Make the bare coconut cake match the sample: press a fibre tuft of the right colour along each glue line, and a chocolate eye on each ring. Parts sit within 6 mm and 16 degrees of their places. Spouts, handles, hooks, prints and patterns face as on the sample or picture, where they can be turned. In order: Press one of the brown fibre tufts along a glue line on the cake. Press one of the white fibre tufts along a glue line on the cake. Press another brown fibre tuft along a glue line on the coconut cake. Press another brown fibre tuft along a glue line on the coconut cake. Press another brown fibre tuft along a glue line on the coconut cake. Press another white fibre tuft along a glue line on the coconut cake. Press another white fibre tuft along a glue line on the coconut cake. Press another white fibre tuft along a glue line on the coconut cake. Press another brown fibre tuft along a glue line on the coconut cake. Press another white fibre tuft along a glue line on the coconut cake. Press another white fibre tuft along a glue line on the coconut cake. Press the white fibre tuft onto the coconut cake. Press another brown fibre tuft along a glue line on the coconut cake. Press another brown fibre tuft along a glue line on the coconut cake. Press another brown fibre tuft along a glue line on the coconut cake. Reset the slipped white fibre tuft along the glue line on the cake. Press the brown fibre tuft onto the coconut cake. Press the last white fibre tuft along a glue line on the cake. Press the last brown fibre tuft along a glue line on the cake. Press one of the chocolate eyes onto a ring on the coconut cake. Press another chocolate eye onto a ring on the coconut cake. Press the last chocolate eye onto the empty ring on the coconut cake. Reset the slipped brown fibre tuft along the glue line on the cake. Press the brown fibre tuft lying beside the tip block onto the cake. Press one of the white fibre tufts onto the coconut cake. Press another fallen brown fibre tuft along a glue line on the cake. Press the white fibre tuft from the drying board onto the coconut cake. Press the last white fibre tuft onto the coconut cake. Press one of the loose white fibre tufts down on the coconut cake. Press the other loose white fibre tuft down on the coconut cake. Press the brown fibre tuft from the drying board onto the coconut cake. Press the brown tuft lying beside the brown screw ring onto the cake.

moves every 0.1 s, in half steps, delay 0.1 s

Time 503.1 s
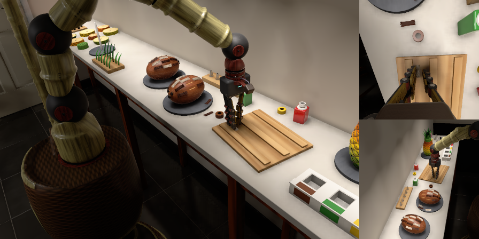C534 R534654470499600500590501544010e449523460

R498502499
R498502499
R498500499
R498500499
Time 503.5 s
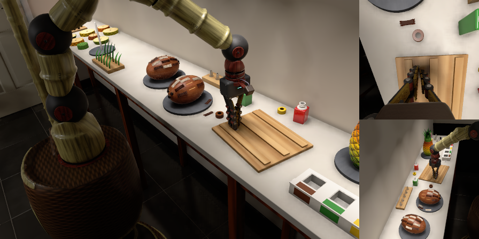C534 R534655470499600500590501544006e449524460

R500500500
R501498502
R505498503
R505498503
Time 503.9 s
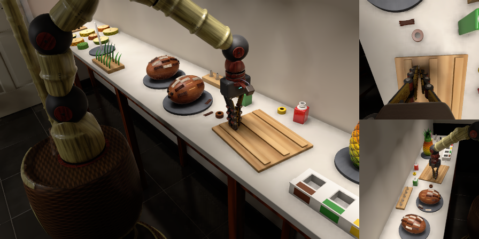C534 R534655470499600500590501544006e450524460

R503498503
R503498503
R505498503
hold
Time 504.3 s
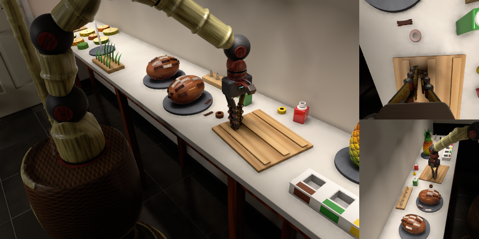C534 R536655471499600500590501544006e451525461

R502498501
hold
R498492499
R498486499501500498507
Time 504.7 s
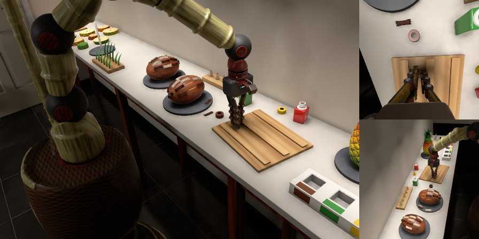C534 R536655471499600500590501544006e452525461

R494480498
R491478496500500500513
R491484496
R493492496
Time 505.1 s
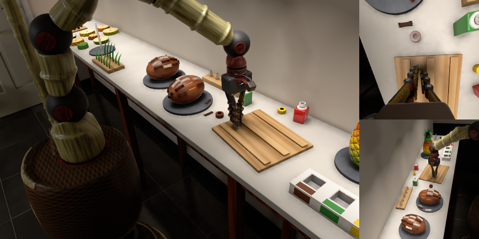C534 R535652471500600500590500544006e449523460

hold
hold
hold
R498506499500498500500
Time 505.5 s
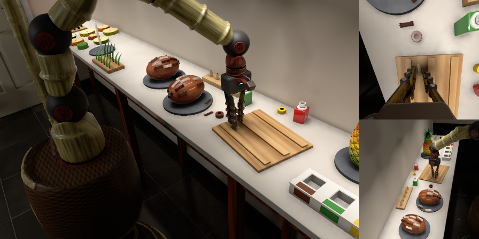C534 R535651470500600500590500544019e449523460

R498514499
R498514499
R500510500
R498508499
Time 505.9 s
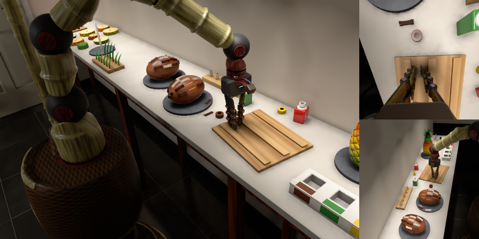C534 R535654470499600500589501545019e450524460

R498506499
R498502499
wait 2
R498496499500500500497
R498494499
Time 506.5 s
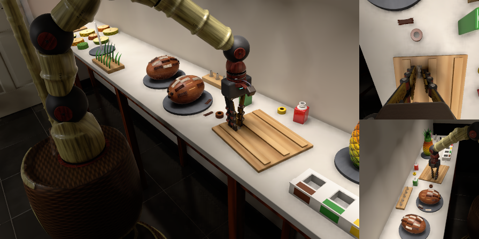C534 R535656470499600500589501545019e451525460

hold
hold
hold
hold
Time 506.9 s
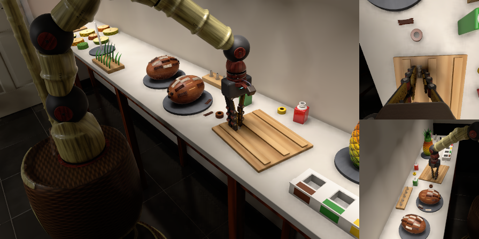C534 R535656470499600500589501545016e451524460

hold
hold
R498496499501500498493
hold
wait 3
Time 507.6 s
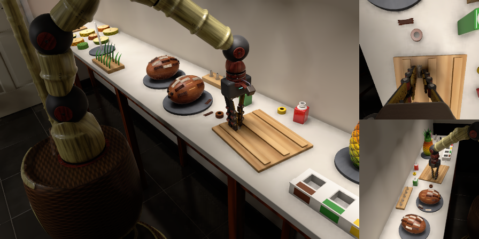C534 R535655470500600500589500545016e450524460

hold
hold
hold
R498492499500500500497
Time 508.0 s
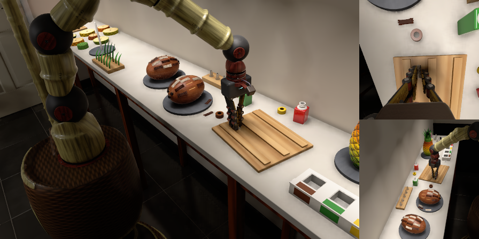C534 R535656470500600500589500545011e450524460

R498484499
R497472503501504504500
R492466506502510509500
R488464513505516514500
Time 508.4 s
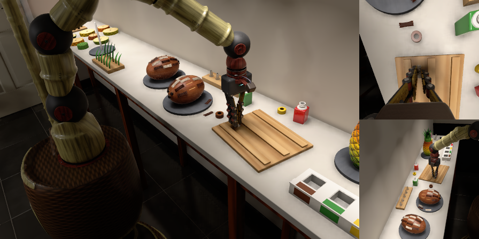C534 R535651471497600501591502541011e450523460

R482468520506520518500
R479470525505524520500
R476474527507526522500
R474476526508526525500
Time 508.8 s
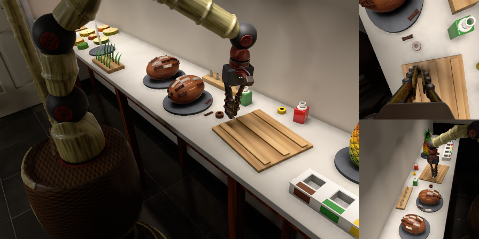C534 R531645475485599506595513528011e451523461

R477480525508528525500
R477484525507528522500
R477486525507526522500
R476486523508526523500
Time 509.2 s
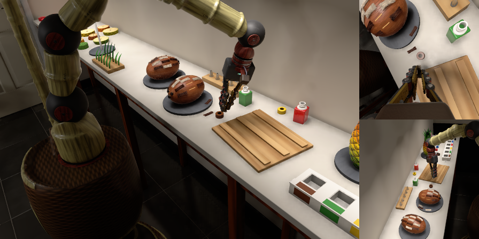C534 R526641482469594516595530507011e456525460

R477486523508526523500
R477488523506528524500
R477490523506528524500
R477490523508526523500
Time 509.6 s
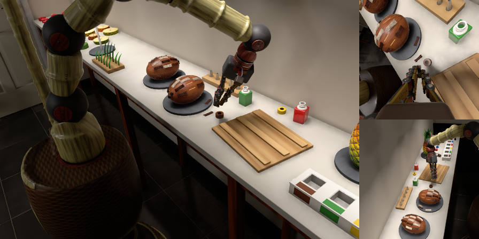C534 R522640486459587527589545491011e459526460

R476490523508526523500
R476490523507526522500
R476490523507526522500
R473492524507528522500
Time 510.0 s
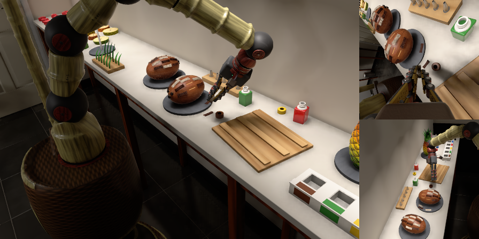C534 R517638492451576542575562476011e462528458

R473494524507528522500
R473492526508526523500
R472494528508526523500
R472494528507528522500
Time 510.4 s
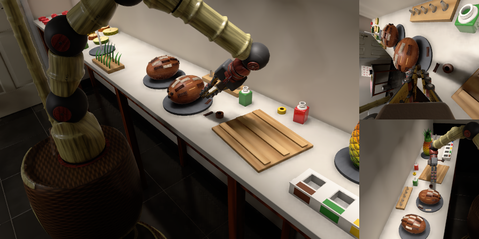C534 R511637498449565556557575466011e462529456

R470496529507528522500
R469498531507526522500
R469500533507522520500
R474502528506518516500
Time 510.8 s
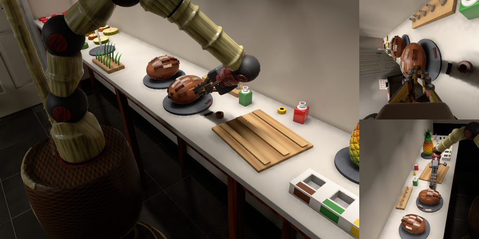C534 R506637504451555568539583460011e461529455

R480504522503514511500
R486502515502510507500
R492500508501504504500
R495500503
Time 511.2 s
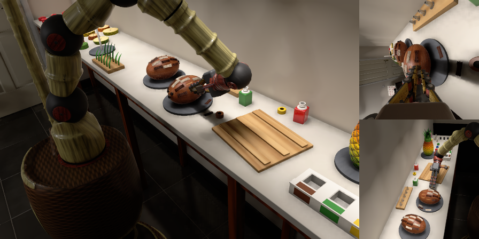C534 R502638508454550573528587459011e460529456

hold
hold
hold
R492500508500502500500
R486504515
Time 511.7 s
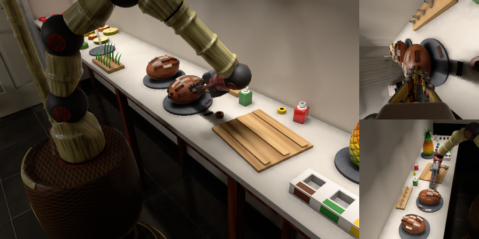C534 R502638509453549573528587459011e460529456

R486504513502502501500
R492502508
R495500503
hold
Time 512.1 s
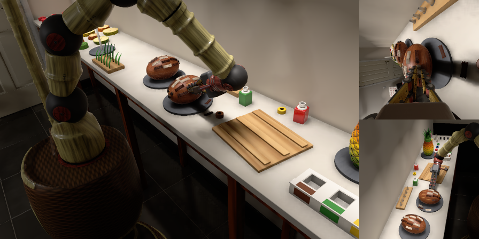C534 R500639511454549574527587459011e460529457

hold
hold
R495500503
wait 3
R495500503501500498507
hold
hold
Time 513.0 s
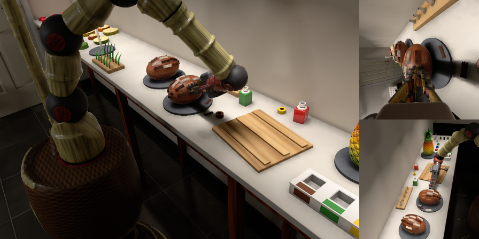C534 R500639511454549574527587460011e460529457

hold
hold
R496498501
hold
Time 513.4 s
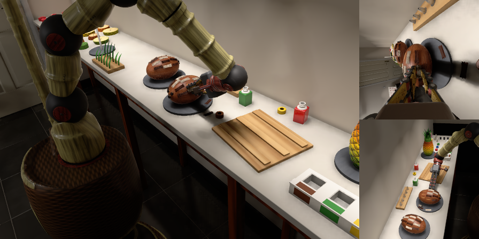C534 R500640511454549574527587460017e460529457

hold
R498496501
hold
hold
